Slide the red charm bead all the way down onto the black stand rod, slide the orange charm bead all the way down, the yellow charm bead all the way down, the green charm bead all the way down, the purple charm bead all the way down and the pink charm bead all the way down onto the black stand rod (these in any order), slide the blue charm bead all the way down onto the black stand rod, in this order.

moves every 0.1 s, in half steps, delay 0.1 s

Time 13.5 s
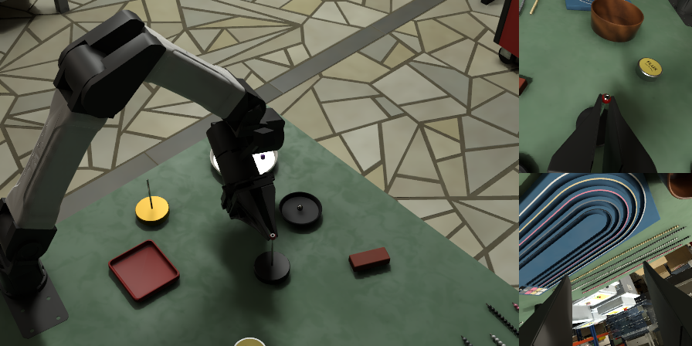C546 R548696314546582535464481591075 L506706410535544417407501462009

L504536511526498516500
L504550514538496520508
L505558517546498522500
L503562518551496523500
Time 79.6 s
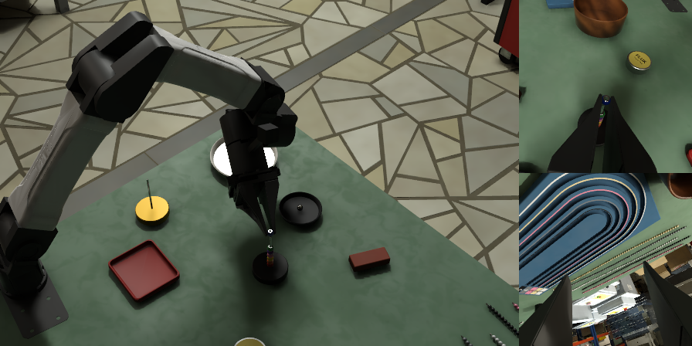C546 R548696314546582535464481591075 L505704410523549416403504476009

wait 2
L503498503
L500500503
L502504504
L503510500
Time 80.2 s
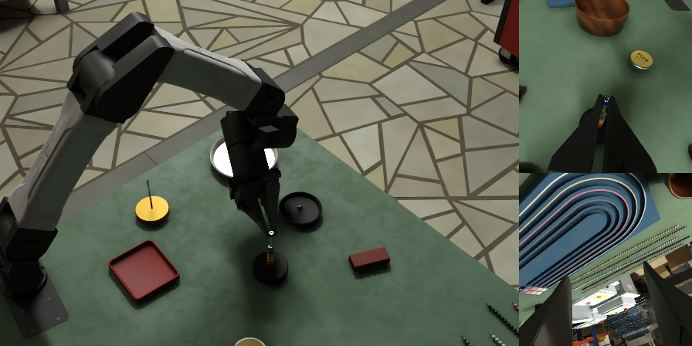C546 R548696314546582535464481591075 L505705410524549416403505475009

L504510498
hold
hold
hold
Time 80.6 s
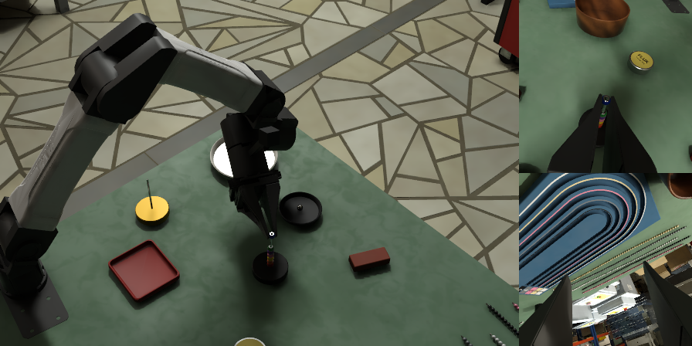C546 R548696314546582535464481591075 L505705410524547415403504475009

L500506503
L496506505
hold
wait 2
L499506502
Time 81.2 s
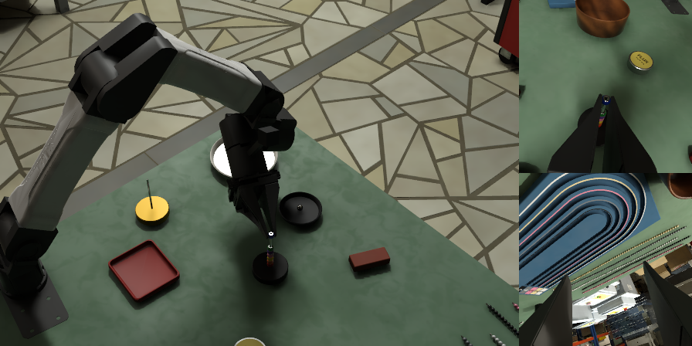C546 R548696314546582535464481591075 L505705410524547415404503474009

hold
hold
L498508499
L500510497
L500510497
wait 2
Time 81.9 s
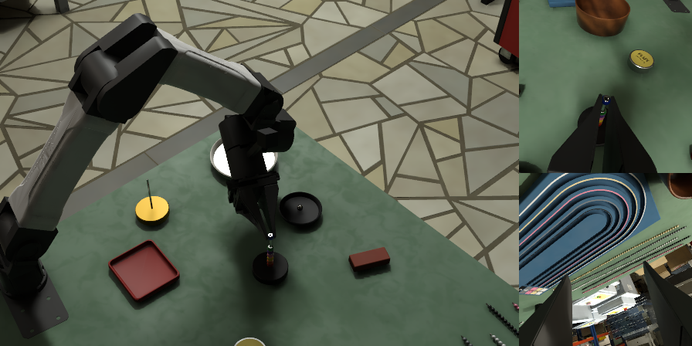C546 R548696314546582535464481591075 L505706410525547415403504474009

hold
L499514504
L501522508
L499528507
L499526504
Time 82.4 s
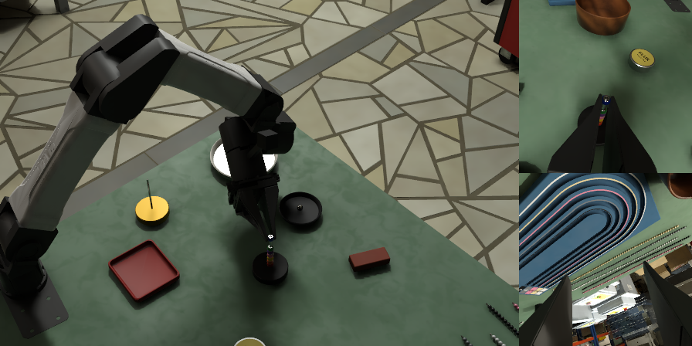C546 R548696314546582535464481591075 L505707410525546415404503474009

L499526504506502499500
hold
hold
L499524504510504498510
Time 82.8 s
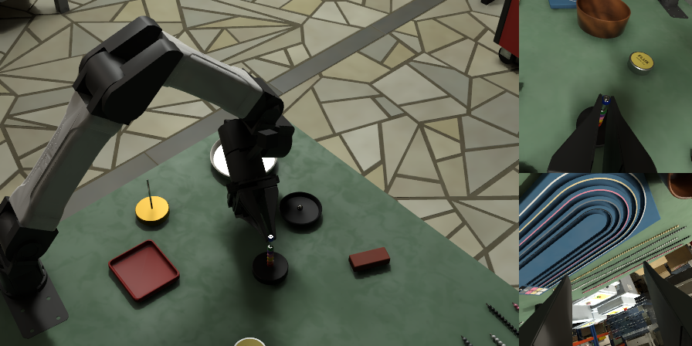C546 R548696314546582535464481591075 L505708410525544414404502473009

hold
hold
hold
hold
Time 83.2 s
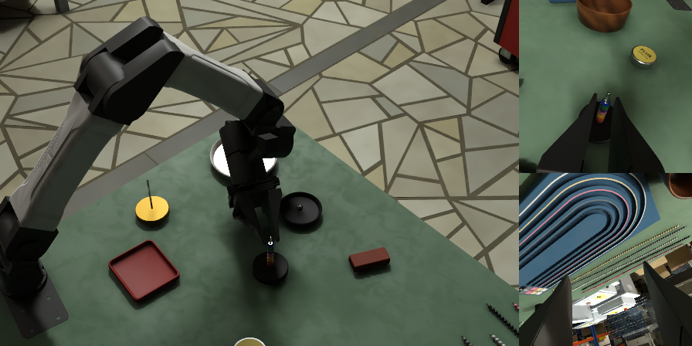C546 R548696314546582535464481591075 L505709411525546415404504474019

L499508502
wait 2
L496500512503496500516
L493492525505492497500
L487472541508486494500
L485450553511484486500
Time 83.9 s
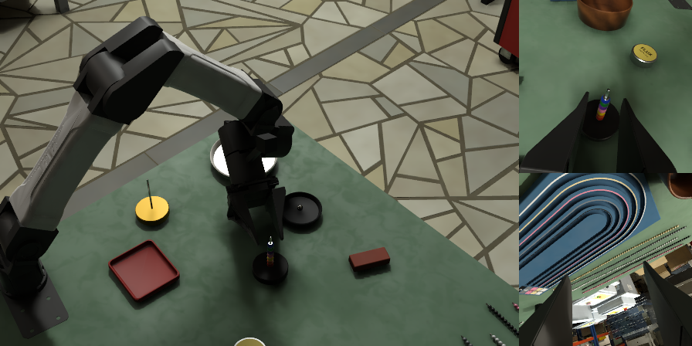C546 R548696314546582535464481591075 L504709412526547415404504473035

L483430559516482480500
L483418556520482475500
L486418545520486475500
L492428535520490478500
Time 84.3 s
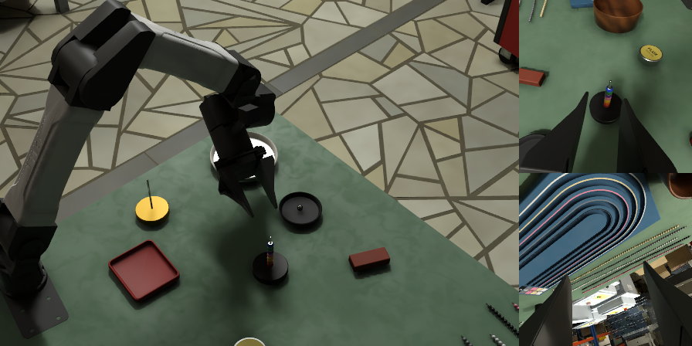C546 R548696314546582535464481591075 L502700420538549422408514464035

L498454522515494484500
hold
hold
hold
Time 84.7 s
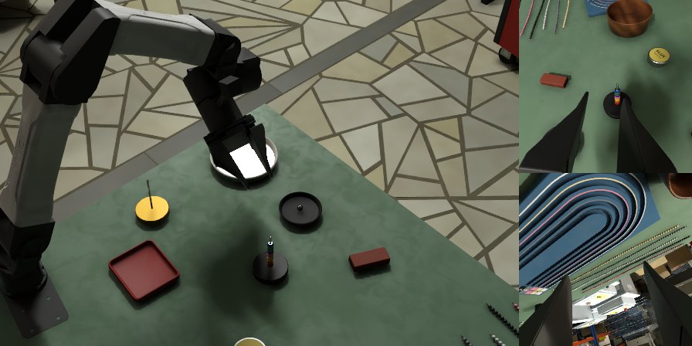C546 R548696314546582535464481591075 L501691425547551428412526461035

hold
hold
hold
hold
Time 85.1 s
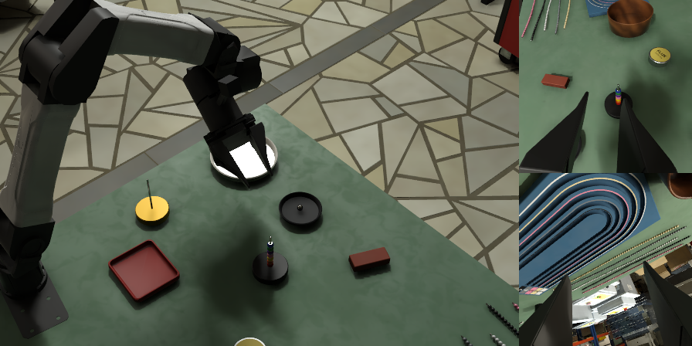C546 R548696314546582535464481591075 L501691425547551428412527461035

hold
hold
hold
hold
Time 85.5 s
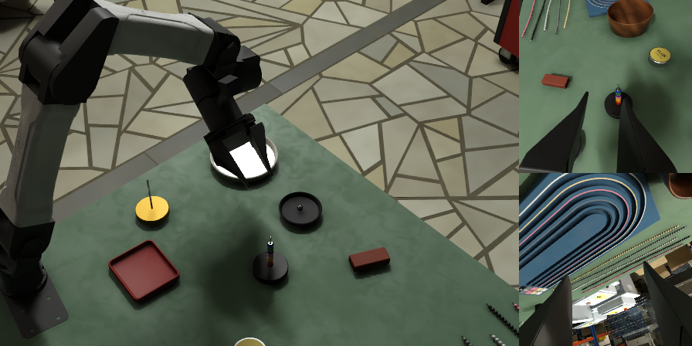C546 R548696314546582535464481591075 L501691425547551428412527461035

done
